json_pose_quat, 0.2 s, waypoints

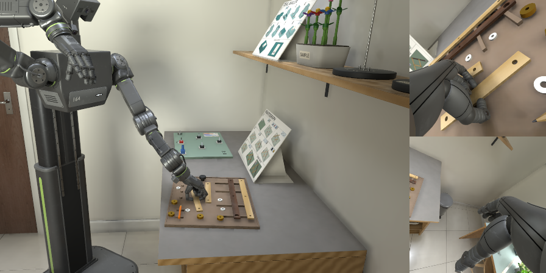R 453 -307 529, 0 0 -100, 100 0 0, 81, tips 13 -10 103, 18 89 104, 3 90 105, -11 90 102, -24 88 86. L 596 97 5, 1 0 -100, -77 -64 0, 12, tips 14 -23 90, 14 -58 91, 5 -36 62, -9 -33 56, -18 -33 50. Base. Camera 1197 -919 657, -47 83 -30, 87 50 3
{"right": {"position": [0.453, -0.307, 0.529], "rotation": [0.001, -0.707, -0.707, 0.000], "gripper": 0.081, "thumb": [0.013, -0.010, 0.103], "index": [0.018, 0.089, 0.104], "middle": [0.003, 0.090, 0.105], "ring": [-0.011, 0.090, 0.102], "little": [-0.024, 0.088, 0.086]}, "left": {"position": [0.596, 0.097, 0.005], "rotation": [0.001, -0.904, 0.427, -0.002], "gripper": 0.012, "thumb": [0.014, -0.023, 0.090], "index": [0.014, -0.058, 0.091], "middle": [0.005, -0.036, 0.062], "ring": [-0.009, -0.033, 0.056], "little": [-0.018, -0.033, 0.050]}, "base": [0.000, 0.000, 0.000]}

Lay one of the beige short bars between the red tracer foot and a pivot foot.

{"right": {"rotation": [0.000, -0.707, -0.707, 0.000]}, "left": {"position": [0.594, 0.095, 0.003], "rotation": [0.000, -0.904, 0.427, 0.000], "gripper": 0.000, "thumb": [0.015, -0.030, 0.087], "index": [0.016, -0.049, 0.088], "middle": [0.005, -0.036, 0.059], "ring": [-0.009, -0.033, 0.053], "little": [-0.018, -0.033, 0.048]}, "base": [0.000, 0.000, -0.001]}
